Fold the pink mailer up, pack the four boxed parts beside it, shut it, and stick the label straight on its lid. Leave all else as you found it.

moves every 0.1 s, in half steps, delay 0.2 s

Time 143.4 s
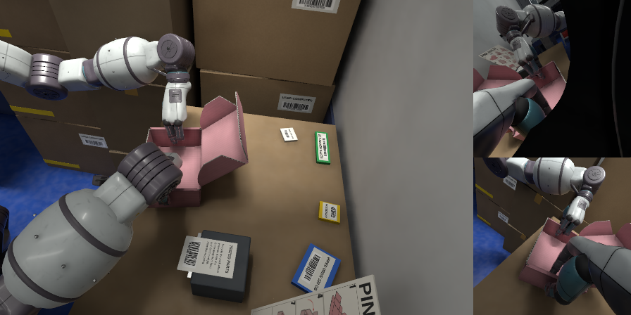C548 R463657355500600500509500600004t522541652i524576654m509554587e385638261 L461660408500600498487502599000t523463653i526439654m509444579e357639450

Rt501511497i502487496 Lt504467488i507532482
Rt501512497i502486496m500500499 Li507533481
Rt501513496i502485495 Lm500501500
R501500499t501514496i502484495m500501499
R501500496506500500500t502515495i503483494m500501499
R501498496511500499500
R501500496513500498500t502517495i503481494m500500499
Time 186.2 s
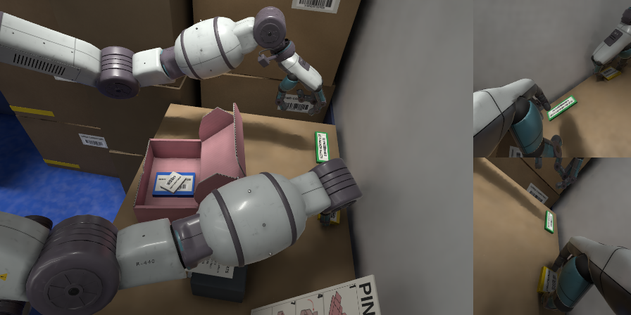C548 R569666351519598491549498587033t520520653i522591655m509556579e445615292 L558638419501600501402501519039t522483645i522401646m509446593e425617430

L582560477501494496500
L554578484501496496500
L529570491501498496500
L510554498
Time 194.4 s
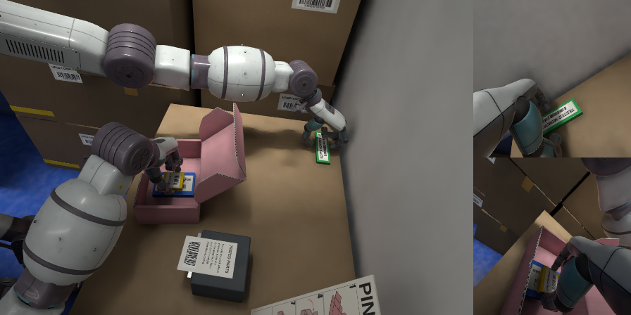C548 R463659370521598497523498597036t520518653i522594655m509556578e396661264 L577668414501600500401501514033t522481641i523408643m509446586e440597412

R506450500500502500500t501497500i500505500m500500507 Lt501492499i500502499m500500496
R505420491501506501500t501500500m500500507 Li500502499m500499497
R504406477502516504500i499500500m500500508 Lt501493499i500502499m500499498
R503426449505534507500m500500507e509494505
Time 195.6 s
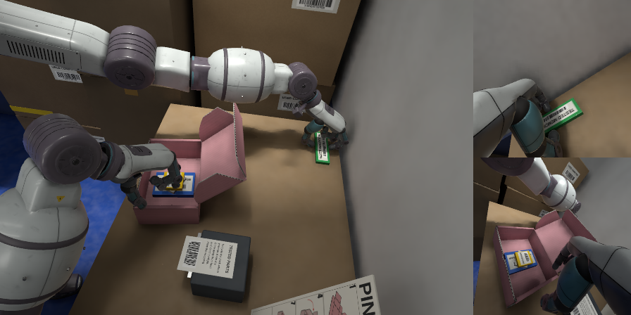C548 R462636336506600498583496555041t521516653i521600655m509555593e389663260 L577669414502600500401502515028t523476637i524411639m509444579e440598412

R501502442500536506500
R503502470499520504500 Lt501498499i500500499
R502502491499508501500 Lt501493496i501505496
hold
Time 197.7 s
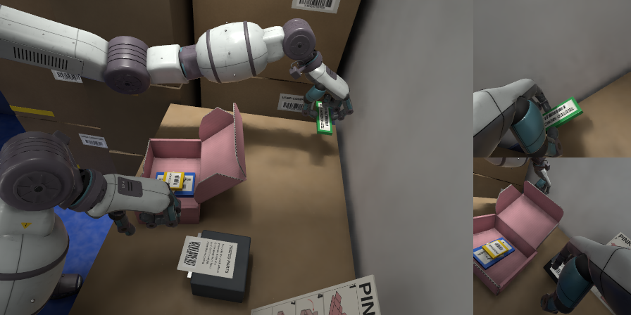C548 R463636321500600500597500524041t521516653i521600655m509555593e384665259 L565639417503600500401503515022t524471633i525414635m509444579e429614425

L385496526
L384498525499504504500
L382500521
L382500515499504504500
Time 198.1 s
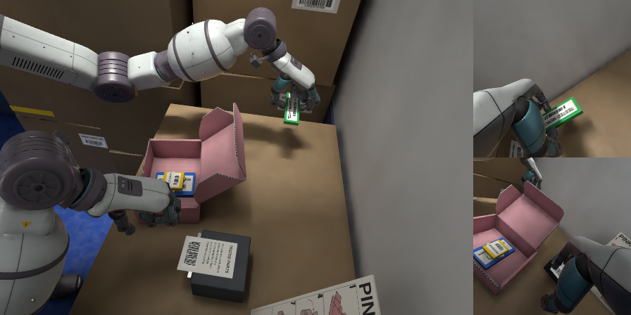C548 R462636321500600500597500524041t521516653i521600655m509555593e384665259 L542638422504600500402503517022t524471633i525414635m509444579e412631438

L382500509
L381498504499504504500
L382500499
L381500498
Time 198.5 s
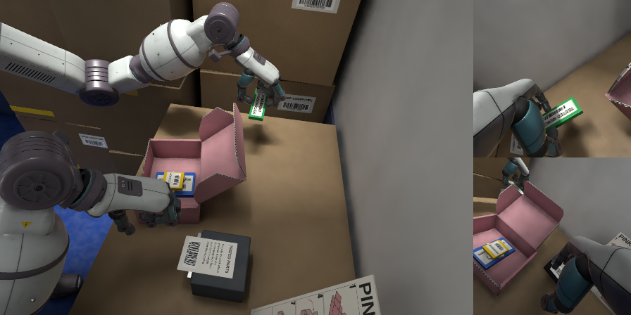C548 R462636321500600500597500524041t521516653i521600655m509555593e384665259 L517638424503600500402503519022t524471633i525414635m509444579e394642446

L379500497499504504500
L381500495
L382500497500504503500
L381500495e415524520
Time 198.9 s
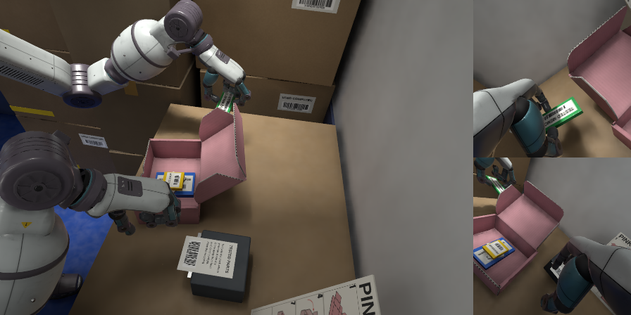C548 R462636321500600500597500524041t521516653i521600655m509555593e384665259 L492638424503600500402503521022t524471633i525414635m509444579e375649453

L387500479499504504500e423524508
L397500459499504504500e436522499
L427500429500504503500e469520483
L458502400e505520464
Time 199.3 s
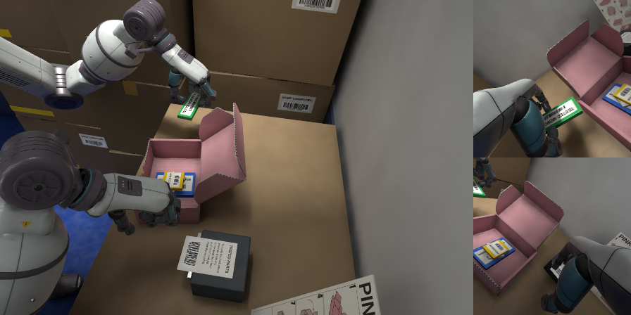C548 R462636321500600500597500524041t521516653i521600655m509555593e384665259 L469638419503600499403503524022t524471633i525414635m509444579e358654455

L485502385500504503500e533518451
L498502383500504503500
L501502382500504503500
L499504384
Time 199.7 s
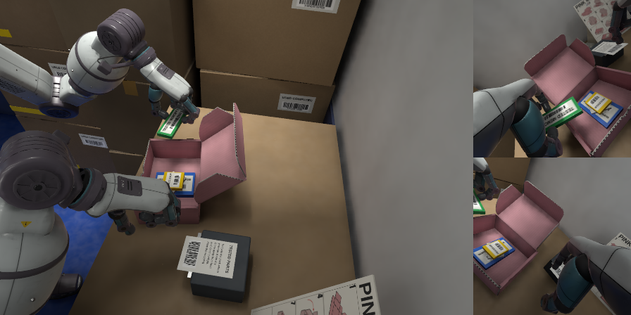C548 R463636321500600500597500524041t521516653i521600655m509555593e384665259 L464638397502600500403502526022t524471633i525414635m509444579e362658446

L501518391
L502536405499504499500
L500550441
L499554477
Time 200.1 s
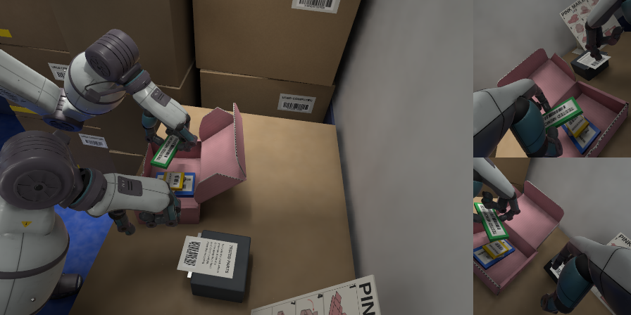C548 R463636321500600500597500524041t521516653i521600655m509555593e384665259 L464642374502600500404502528022t524471633i525414635m509444579e369662434

L499536499
L499516501
L500502500500500500500
hold
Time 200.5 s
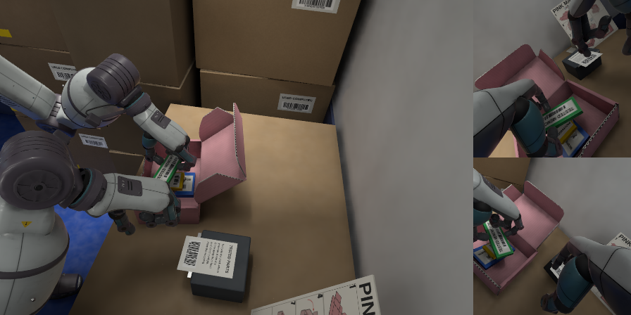C548 R462636321500600500597500524041t521516653i521600655m509555593e384665259 L464650371502600499404502528022t524471633i525414635m509444579e364664433

hold
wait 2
L499498501
hold
hold
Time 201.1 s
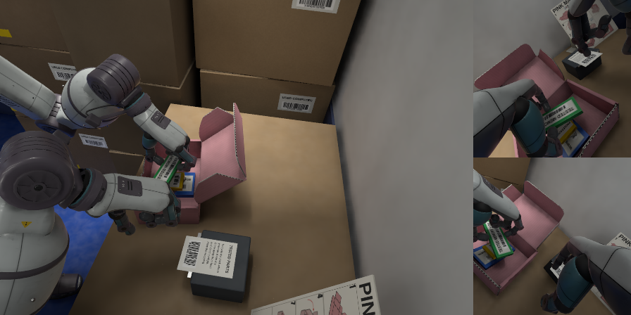C548 R462636321500600500597500524041t521516653i521600655m509555593e384665259 L464650371502600500404502528022t524471633i525414635m509444579e364664433

hold
L500512500
L500526500500498500500
L500544500
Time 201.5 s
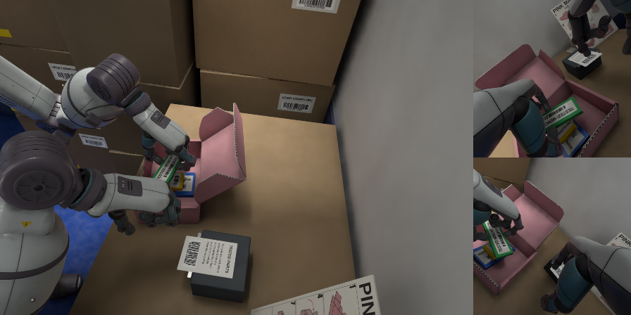C548 R462636321500600500597500524041t521516653i521600655m509555593e384665259 L464650371502600500404502528022t524471633i525414635m509444579e364664433

L499552501500498500500
L499542501
L500524500t500495499i500504499
L500510500t500498500i500501500
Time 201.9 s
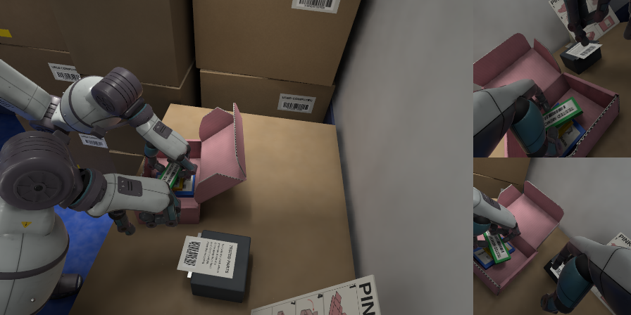C548 R462636321500600500597500524041t521516653i521600655m509555593e384665259 L464660371501600500404501527022t524471633i525414635m509444579e357666433

L500504500t500501500i500499500
hold
Lt500502500
Li500499500
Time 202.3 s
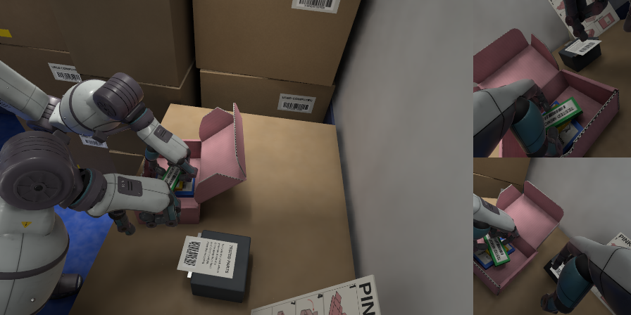C548 R462636321500600500597500524041t521516653i521600655m509555593e384665259 L464661371502600500404502527023t524472633i525412635m509444579e356666433

Lt500504500i500497500
Lt499506503i499494501m500501504
Lt500504502m500501508
Lt500501501i499498501m500502509
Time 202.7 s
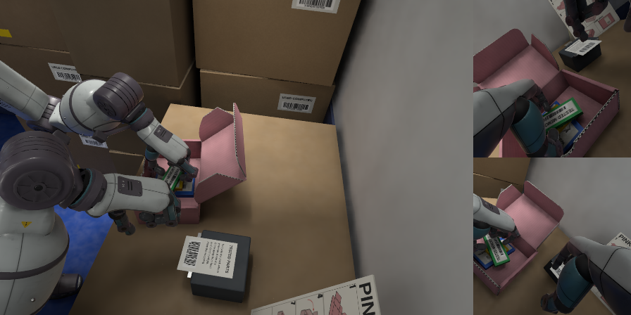C548 R462636321500600500597500524041t521516653i521600655m509555593e384665259 L464661371502600500404502527029t524476634i525409636m509445580e356666433

Lm500500507
Lm500500505
Lm500499504
L500496500
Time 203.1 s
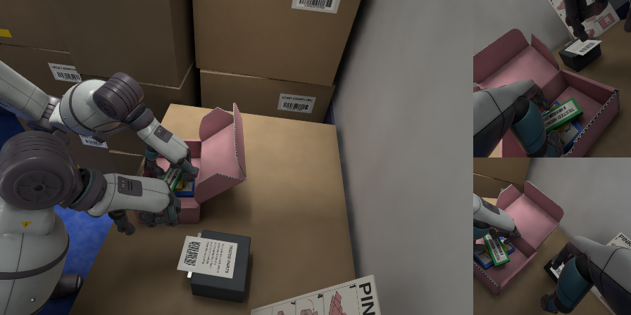C548 R462636321500600500597500524041t521516653i521600655m509555593e384665259 L464661371502600500404502527031t524478635i524407637m509446590e356666433

L500490500
L500470500
L500448500
L502416504
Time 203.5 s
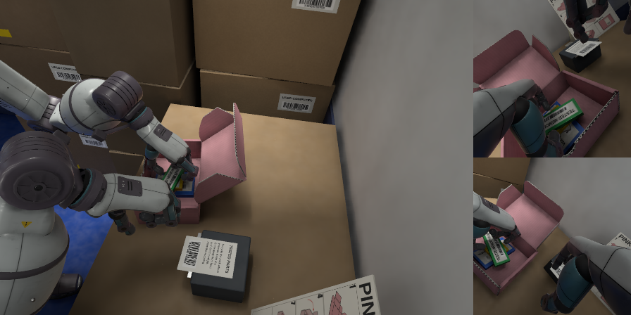C548 R462636321500600500597500524041t521516653i521600655m509555593e384665259 L464658371502600500404502527031t524478635i524407637m509445593e358666433

L501398514497498500500t500501503i500498503
L505402545489492501500t497505509i498495509
L508420572482490502500t496507513i497493513
L506446578480490501500t498507512i498492513
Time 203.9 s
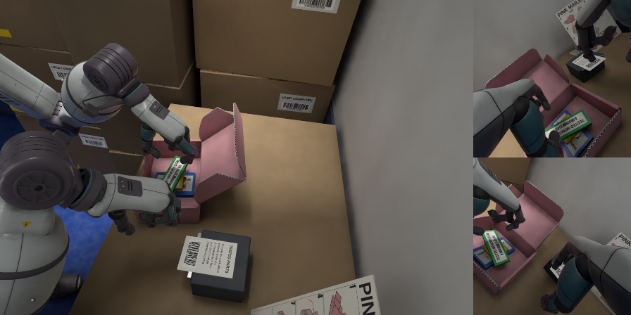C548 R463636321500600500597500524041t521516653i521600655m509555593e384665259 L464639375502600496403503524035t523480639i523404641m509445593e369662433

L503470562484490499500t503510509e489500509
L502488534t501507504i500495503
L502496510t503504502
hold
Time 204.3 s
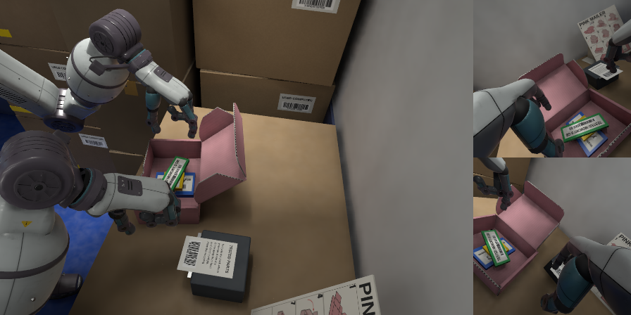C548 R462636321500600500597500524041t521516653i521600655m509555593e384665259 L465631388503599485402506518051t523491653i521394654m509445593e368661436

Lt500501500
Lt497500500
hold
R503500500 L503500500t499500500 B499500500
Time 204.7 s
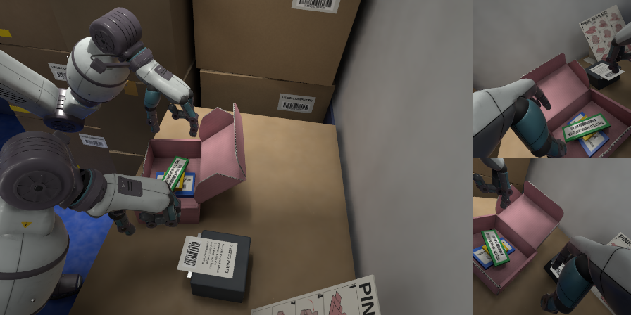C548 R462636321500600500597500524041t521516653i521600655m509555593e384665259 L465631388503599486402505518053t523492653i521392654m509445593e368661436

R504500498 L506500500 B498500500
R507500498 L506500500 B497501500
R508500500 L508500500 B496501500
R511500499 L511500499 B494501500
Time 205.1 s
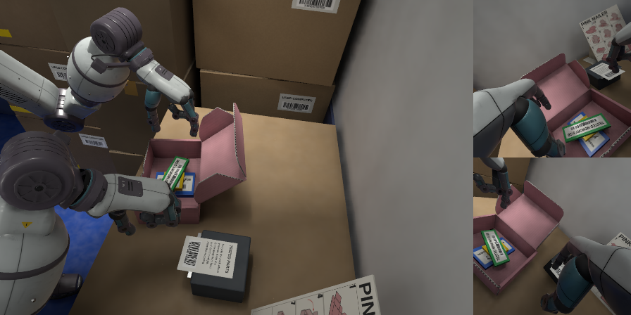C548 R463636321500600500597500524041t521516653i521600655m509555593e384665259 L465631388503599486402505518053t521492653i521392654m509445593e368661436

R514500499 L515500498 B493502500
R515500498 L517500496 B492502500
R520500499 L520500499 B491502500
R521500497 L521500500 B489502500
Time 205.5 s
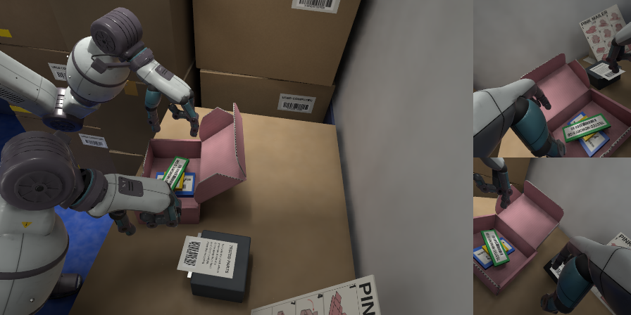C548 R463636321500600500597500524041t521516653i521600655m509555593e383664260 L466631387503599486402505518053t521492653i521392654m509445593e367660436

R524500497 L523498499 B488503500
R524498497 L524498497 B488503500
R527498497 L527500497 B487503500
R530502497 L530502497 B486503500
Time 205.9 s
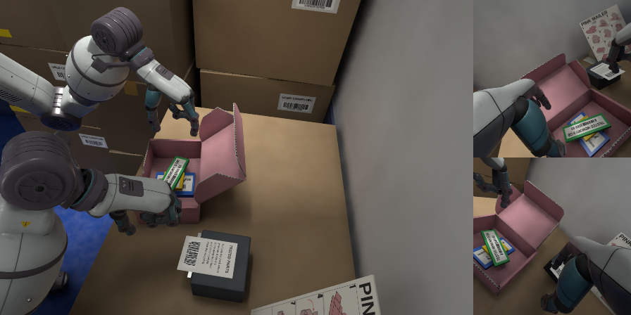C548 R463636321500600500597500524041t521516653i521600655m509555593e381663260 L465631388503599486402505518053t521492653i521392654m509445593e366659436

R531500495 L530500497 B485503500
R531498495 L530500497 B485503500
R532500497 L532498497499500499500 B484503500
R532502497 L534500495 B483504500
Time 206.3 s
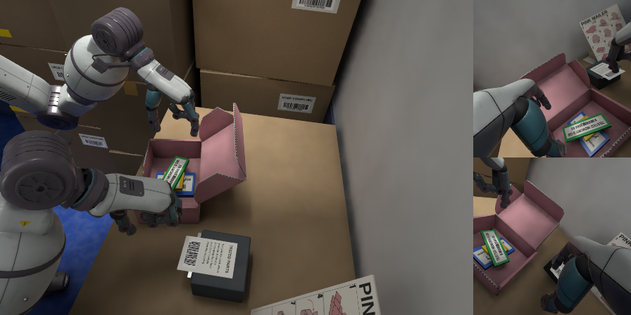C548 R463636321500600500597500524041t521516653i521600655m509555593e378661261 L466631388502599486402505518053t521492653i521392654m509445593e364657435

R532500497 L534500495 B483504500
R532498497 L532500497 B483504500
R535500497 L535500497 B483504500
R537500495 L534502495 B483504500
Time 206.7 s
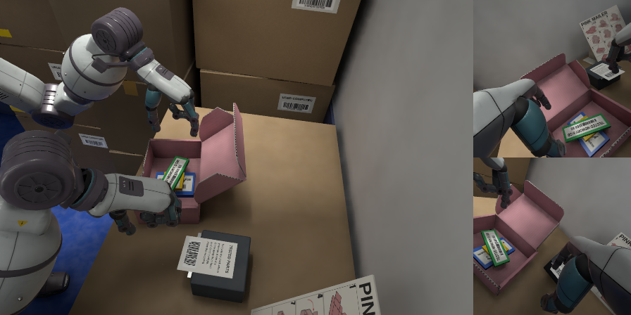C548 R463636321500600500597500524041t521516653i521600655m509555593e374659263 L466631388502599485402505518053t521492653i521392654m509445593e362655434

R535498497 L535500497 B484503500
R532500497 L534498498 B484503500
R532502497 L534500495 B484504500
R532500497 L532500497 B484504500
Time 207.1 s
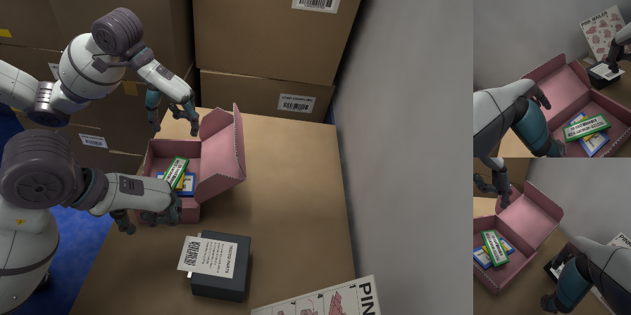C548 R463636321500600500597500524041t521516653i521600655m509555593e371657264 L466631388502599485402505518053t521492653i521392654m509445593e359653434

R531498498 L530500497 B484503500
R530500497 L530500497 B485503500
R528500496 L529500494 B486503500
R527500497 L527500497 B487503500
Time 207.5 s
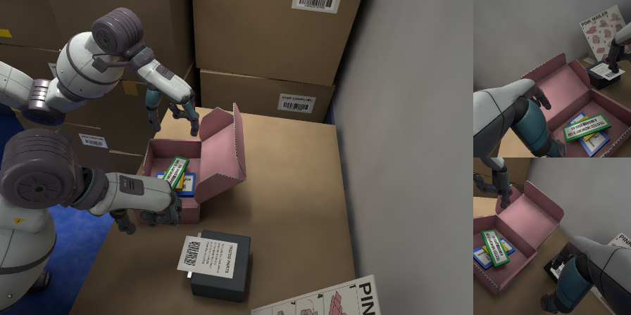C548 R463636321500600500597500524041t521516653i521600655m509555593e368655265 L466631388502599485402505518053t521492653i521392654m509445593e357651433

R525502499 L525502499 B487503500
R524500497 L524500500 B488503500
R521500497 L521498497 B490502500
R518500498 L518500498 B491502500
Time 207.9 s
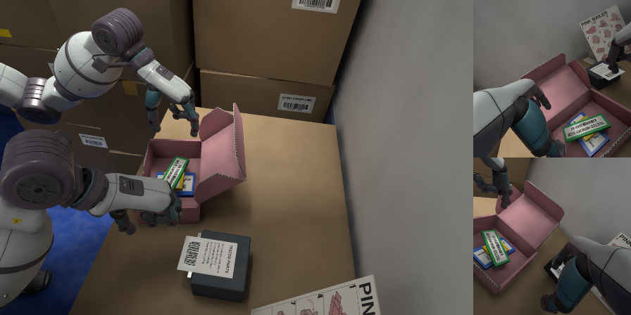C548 R463636321500600500597500524041t521516653i521600655m509555593e365654267 L466631388503599486402505518053t521492653i521392654m509445593e355649432

R518502498 L518502498 B492502500
R515500498 L515502498 B493502500
R511498499 L511498499 B494501500
R508500500 L508498500 B495501500
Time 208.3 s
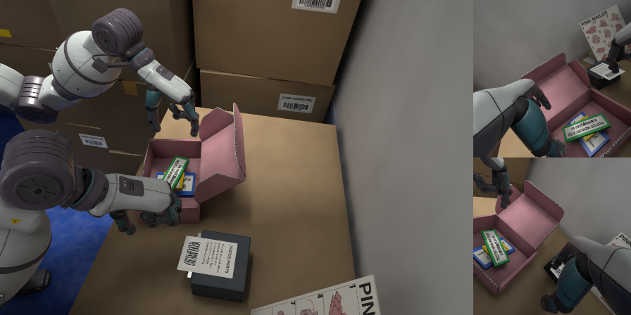C548 R463636321500600500597500524041t521516653i521600655m509555593e364652267 L466631388503599486402505518053t521492653i521392654m509445593e354648432

R507500498 L507500498 B497501500
hold
hold
R501502501
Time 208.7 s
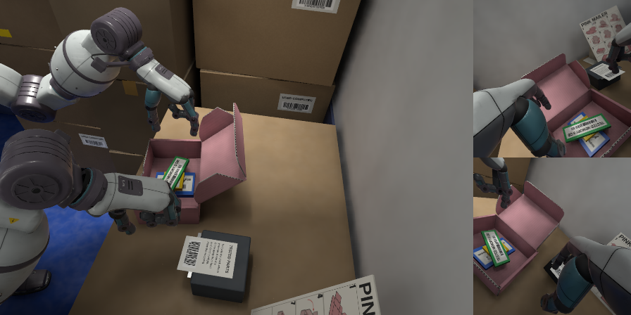C548 R463635321500600500597500524041t521516653i521600655m509555593e363652268 L466631388503599486402505518053t521492653i521392654m509445593e353647432

hold
hold
hold
Rt500499500i501503500m500500502
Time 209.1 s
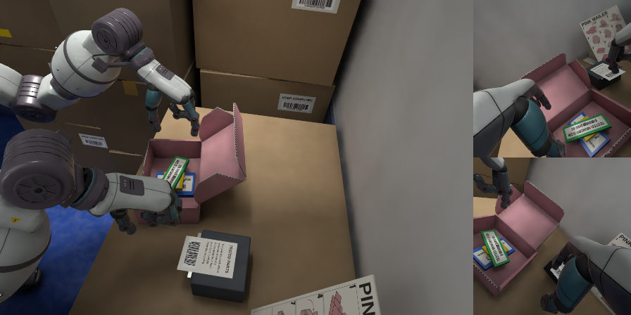C548 R463636321500600500597500524041t521516653i521600655m509555593e363652268 L466631388503599486402505518053t521492653i521392654m509445593e353647432

Rt500491501i502511501m499502518
Rt500481501i505520501m498520544
Rt501478500i506520500m497559555
Rt500480498i506517498m498569538
Rm500543513
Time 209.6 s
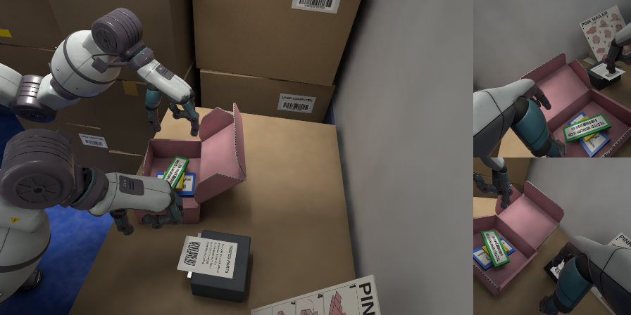C548 R463636321500600500597500524069t521501654i525617656m507565629e363652268 L466631388503599486402505518053t521492653i521392654m509445593e353647432

Ri502504499m500522501
hold
Rt500501500i500499500m500500499
R499500504503502497500t500504501i500495500m500492499 L509486508497498500500t500504500i500496501
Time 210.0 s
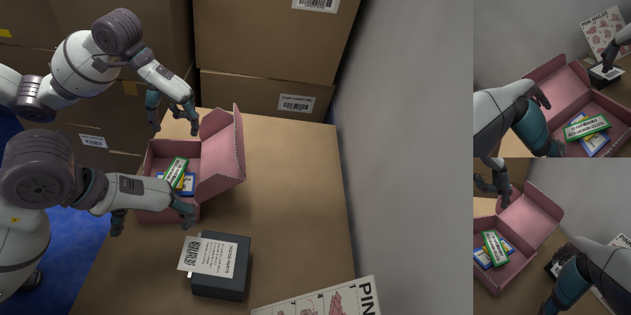C548 R463636321500600500597500524119t521486652i530628654m506626655e363652268 L466631388503599486402505518053t521492653i521392654m509445593e353647432

R496500507505508494500t500507501i500492500m500489499 L520468520493496499500t500507500i500492501
R492500515512512489500t500509501i500492500m500490500 L535444536487494499500t500507500
R490500520516516485500t500510500i500491500m500490500 L547426550484492499500
R489500525518520483500t500510500i500490500m500489500 L553414555482490500500
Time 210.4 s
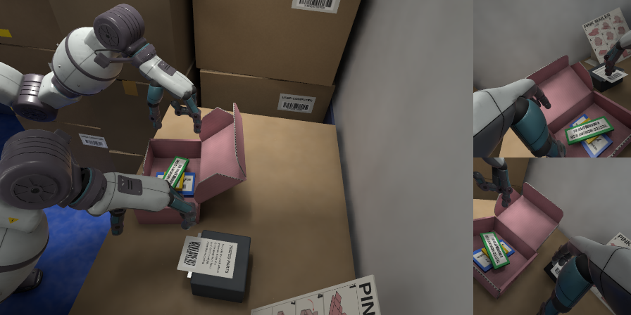C548 R463636322503600503598496520107t521492653i530621654m506618654e360654269 L469627391503598482401506516061t521497654i521386655m509445593e357644432

R487502526518520483500t500510500i500490500m500489500 L557414554482490500500
R489502525516520482500t500510500i500490500m500489500e453528514 L567424528486490501500
R489502525516520482500t500511500i500490500m500490500e459522492 L580440491492488503500e566434484
R487502523519520482500t500511500i500489500m500490500e456522495 L587462451499488504500e562428488
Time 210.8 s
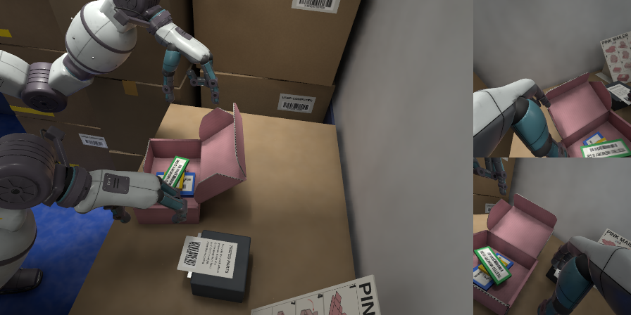C548 R461635328516598515598483505081t521505653i530608654m506604654e350661274 L480609401505595470401507508065t521500653i521384655m509445593e369632433

R488504522519520482500t500511500i500489500m500489500e453522501 L585482426504490504500e558424495
R489504525519520482500t500510500i500489500m500489500e457518497 L583498416507490504500e553424489
R489510528518520483500t500510500i500490500m500489500e460516488 L579510415506490505500e549424487
R489522525516518485500t500510500i500490500m500496500e459514482 L561542429504494504500e530448497
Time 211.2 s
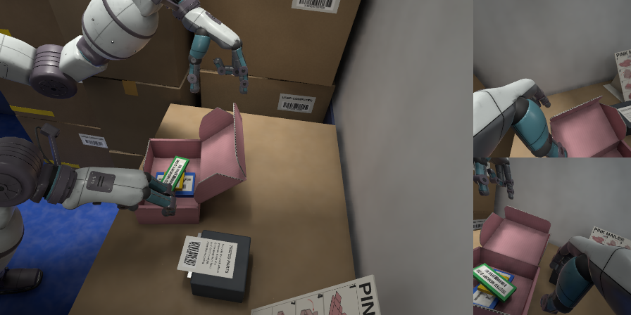C548 R459635333532592524595471487053t521519653i530594654m506591654e341665273 L498602390502595469400503501065t521500653i521384655m509445593e382616430

R491536519513514485500t500510500i500496500m500496500e451518491 L539580454503496500500e504494496
R494540513509510490500t500504500i500496500e453518501 L513610474501496499500e481542494
R498534509t500503500i500497500 L493616483
R500528503t500501500i500499500 L456586490
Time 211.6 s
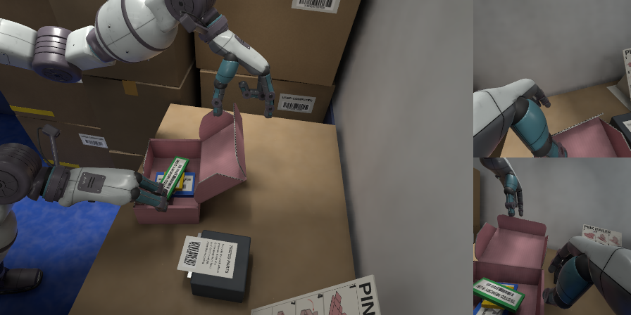C548 R457640338544585529589463473032t521531653i530584654m506583654e332669272 L509613378500596473400499497065t521500653i521384655m509445593e385611428

R499530499t501510498i500495499m500497499 L416546492
R499520499t499501500i500499500m500500501 L405496495500500503500
Rt498502500i500498500m500499500 L418468496501502511500
Rt497495502i500502501m500502501 L432456495499502513500m500501501
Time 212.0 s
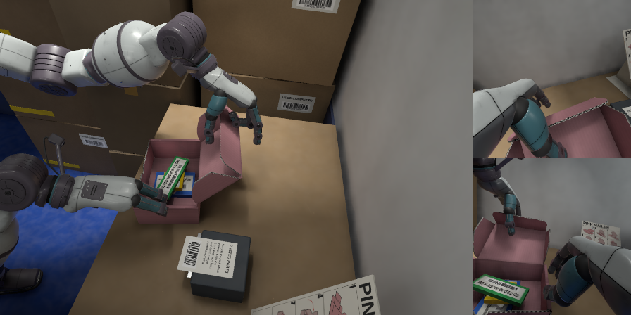C548 R457645339545584530588463471021t524539652i529580654m506580654e329670272 L498626376502596472400501496065t521500653i521384655m509445592e375625433

R504512498t497494502m500501500 L432456495499500510500
Rt496493502 L422466497499500507500
Rt495492502 L416476497500502506500m499501500e476514527
L416488497500502506500i501500499m499500500e472518528
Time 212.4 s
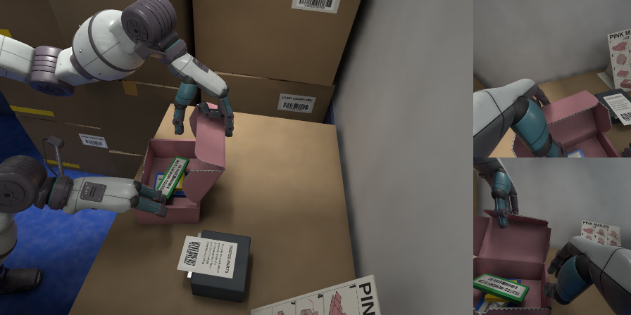C548 R457645339545584530588463471021t524539652i529581655m506581655e329670272 L482617375496596472400495496065t521500653i521384655m509446593e371627437

Rt494490502 L415498496500502508500
Rt494490501 L415512496499502513500m501499500
Rt493488501 L419520497499500516500
Rt493488501 L433526497501500517500
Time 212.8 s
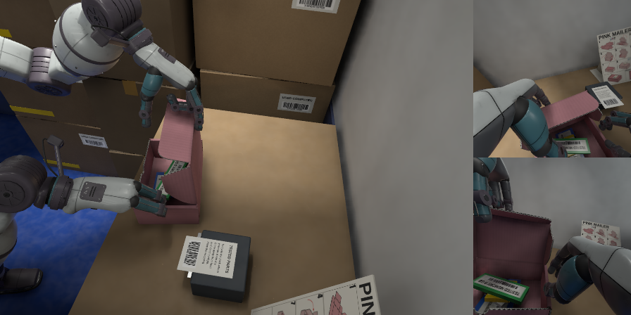C548 R457645339545584530588463471022t524539653i529581655m506581655e329670272 L463615375493596472400492497065t521500653i522383654m508446593e365632443

Rt492487502 L452526497499502516500
Rt492487502 L474518499501502511500
Rt492486502 L490510499i499502501
Rt492485502
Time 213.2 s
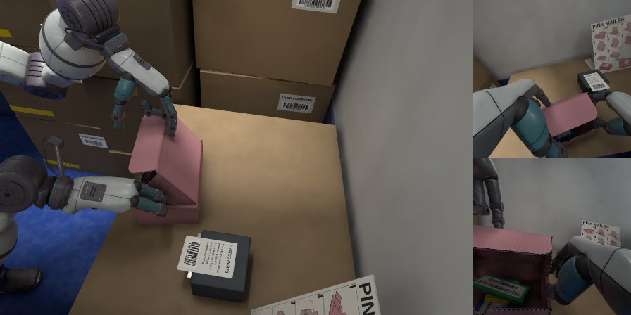C548 R457645339546584530588462471023t523538652i529581655m506581655e329670272 L450620374485595471402483497065t521500653i522383654m509445593e360635444

Rt491485502
Rt491484502
hold
Rt490483501 L503502500
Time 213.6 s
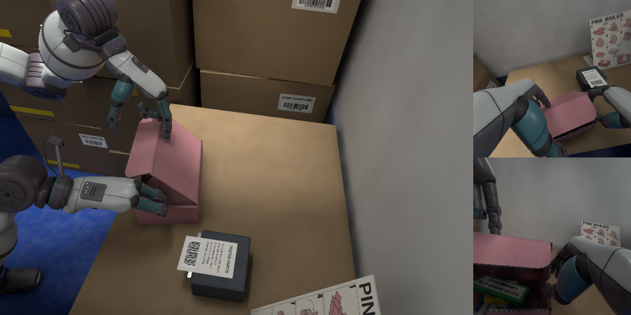C548 R457645339546584530588462471023t523538653i529581655m506581655e329670272 L449620374483594472402481497065t521500653i521384655m509445593e360635444

L504504498
Rt490482501 Li500501500
hold
Rt489481502
hold
L500506500t500499500i500499500
Rt489480501 L499520499t500496500
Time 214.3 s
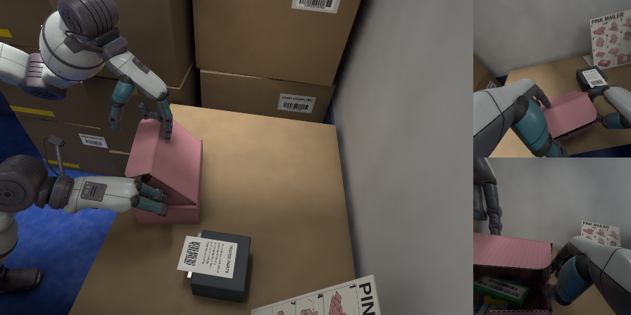C548 R457645339546583530588462471024t522537653i529581655m506581655e329670272 L449621374483595472402481497065t521500653i521384655m509445593e360635444

R501514499 L500534500
R501506499 L508544500t500496500
R503494497t489480501 L521544500499500499500t500496500
R508480494496500502500 L526544501500500492500t500499500
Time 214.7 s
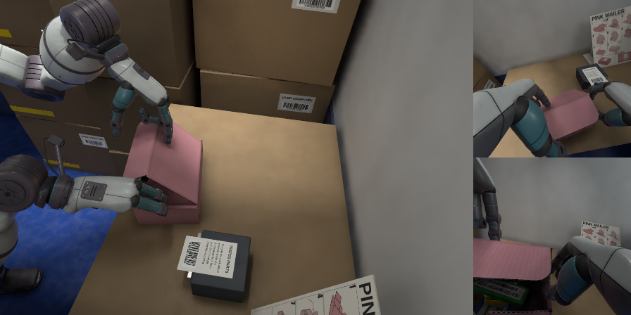C548 R457644339546584530588462471027t520534653i529581655m506581655e329670272 L450626374483595472402482497062t522496653i521383655m509445593e358638444

R516472491493502502500 L526542501500498482500t500496500i501506501m500500498
R525470484490504502500t501500501 L518542500501498474500m500500497
R531474480489504503500t508513500e549480496 L513542501501500469500t500496500i500506500
R537484477488504505500t509516499e551478494 L513540501501500472500t500495500m500501498
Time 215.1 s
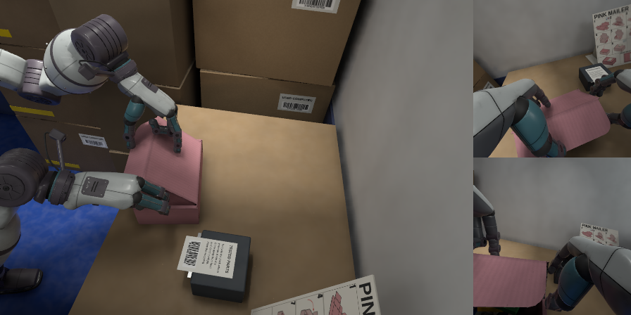C548 R461639337545585526588462471043t512518654i529581655m506581655e335668273 L455635374494596472400492496057t522493653i522387655m509445591e352642445

R540490477488504505500t506512499e547478496 L513540501500500476500t500494500
R540492477486506504500t503506499e544480499 L508536500500500476500t499493500i500503500
R540494477485506502500 L499530501500498476500t499493500i500504500
R533494476484508499500 L489520501i500504500m500500499
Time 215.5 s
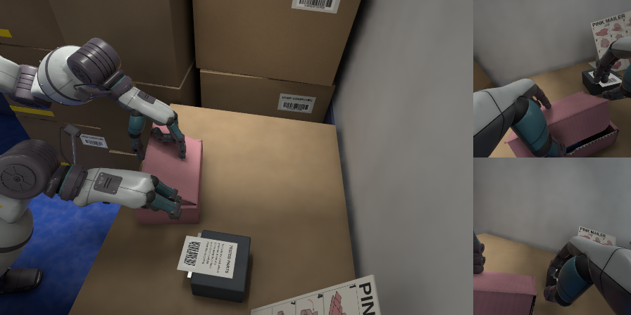C548 R469637331543589516588462472027t521534654i529581655m506581655e345663272 L458643374511596473401511497052t522490653i521390655m509446589e342648447

R527494476481508494500 L482512500500500494500t500496500i500502500
R513500479481508488500 L474510499500500497500t500501500i500502500m500500501
R503502481483508482500 L469510499500500500500t500503500i500502500m500500501
R494502486485506478500 L463504499499500516500i500503501e499494510
